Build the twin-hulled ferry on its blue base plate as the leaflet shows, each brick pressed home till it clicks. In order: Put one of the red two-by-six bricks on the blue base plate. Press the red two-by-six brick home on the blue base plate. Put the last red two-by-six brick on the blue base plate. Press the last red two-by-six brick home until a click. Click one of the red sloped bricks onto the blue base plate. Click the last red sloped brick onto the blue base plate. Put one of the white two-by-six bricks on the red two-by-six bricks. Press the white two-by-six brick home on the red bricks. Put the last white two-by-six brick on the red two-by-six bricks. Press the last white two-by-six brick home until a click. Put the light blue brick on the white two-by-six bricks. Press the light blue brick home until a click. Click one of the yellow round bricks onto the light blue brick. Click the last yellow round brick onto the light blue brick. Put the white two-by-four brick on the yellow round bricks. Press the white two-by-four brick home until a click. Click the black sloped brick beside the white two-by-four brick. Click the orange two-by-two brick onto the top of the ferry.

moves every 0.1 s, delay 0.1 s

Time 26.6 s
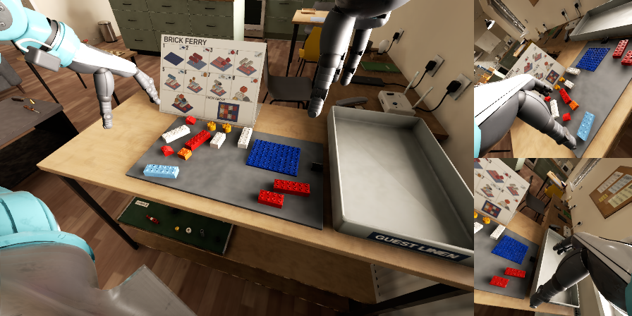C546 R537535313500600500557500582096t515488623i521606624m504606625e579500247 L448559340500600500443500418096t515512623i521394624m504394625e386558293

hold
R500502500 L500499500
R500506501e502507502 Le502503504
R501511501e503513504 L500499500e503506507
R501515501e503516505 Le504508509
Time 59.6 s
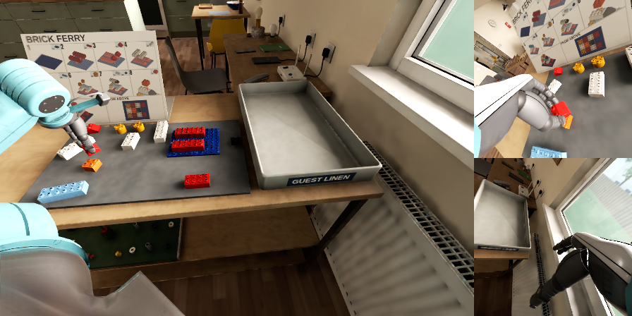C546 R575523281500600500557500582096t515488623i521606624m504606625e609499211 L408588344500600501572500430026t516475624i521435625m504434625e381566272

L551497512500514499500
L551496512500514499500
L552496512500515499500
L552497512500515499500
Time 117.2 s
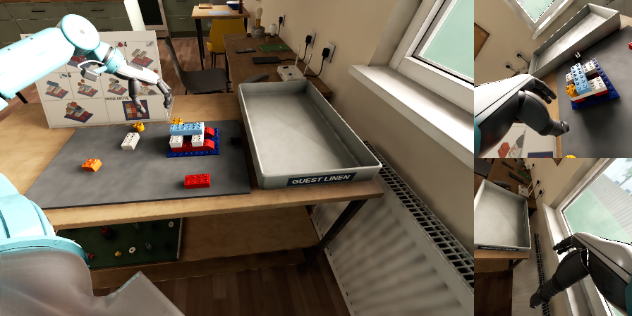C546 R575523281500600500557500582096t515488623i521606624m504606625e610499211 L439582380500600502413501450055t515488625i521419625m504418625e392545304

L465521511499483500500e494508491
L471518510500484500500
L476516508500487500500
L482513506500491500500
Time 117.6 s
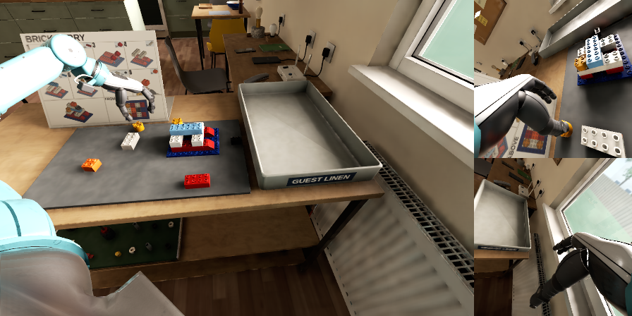C546 R575522281500600500557500582096t515488623i521606624m504606625e609499211 L424590385500600500429500430055t515488625i521419625m504418625e390549301

L489511504500494500500
L495507502
hold
hold
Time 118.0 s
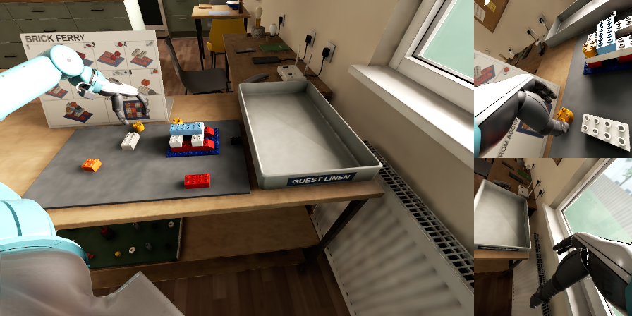C546 R575522281500600500557500582096t515488623i521606624m504606625e609499211 L419595386501600500436500423055t515488625i521419625m504418625e389550300

hold
L500500500
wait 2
L500505499t500493500i500505500m500505500
L500510499
L500513499t500494500i500505500m500505500
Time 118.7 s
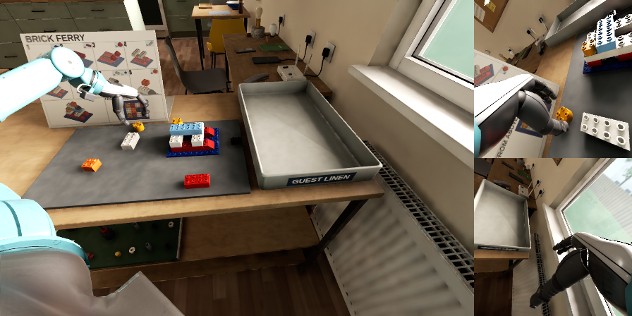C546 R575522281500600500557500582096t515488623i521606624m504606625e609499211 L419596386500600500436500423050t515485625i521421625m504420625e389550300

L500514500t500495500i500505500m500505500
L500512500t500496500m500505500
L500507500t500496500i500504500m500505500
L500503500t500496500i500504500m500505500
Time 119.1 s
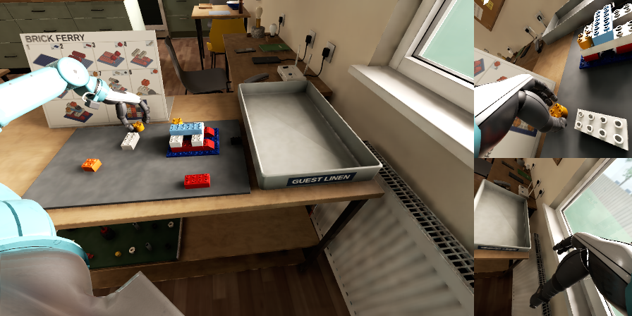C546 R575522281500600500557500582096t515488623i521606624m504606625e609499211 L419601386500600500436500423038t515479625i521427625m504427625e389551299

Lt500496500m500505500
L500500500t500495500i500504500m500505500
Lt500495499i500504500m500505500
Lt500495499m500505500
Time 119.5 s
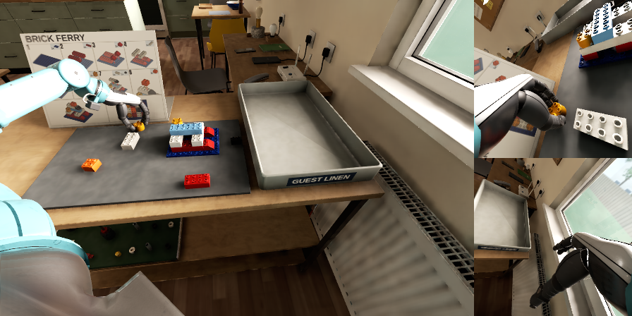C546 R575522281500600500557500582096t515488623i521606624m504606625e609499211 L419602386500600500436500423029t516475625i521431625m504432625e389551299

Lt499500500i500504501m500499500
Lt500495499i500502500m500502499
Lt501486497i500507498m500505498
Lt502478494i499511496m501508497
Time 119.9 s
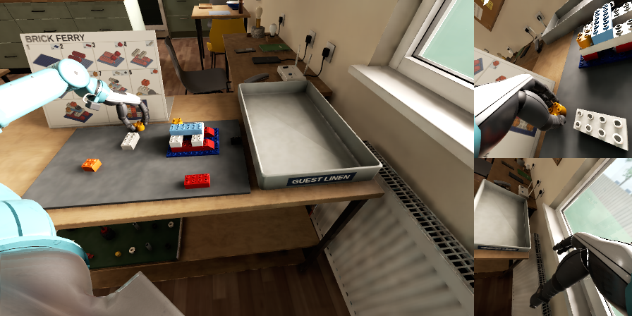C546 R575522281500600500557500582096t515488623i521606624m504606625e609499211 L419602386500600500436500423027t515474624i521433626m504433625e389551299

Lt501484495i499508497m501506498
Lt501484496i499509498m501508498
Lm500508498
L500498500t501484496
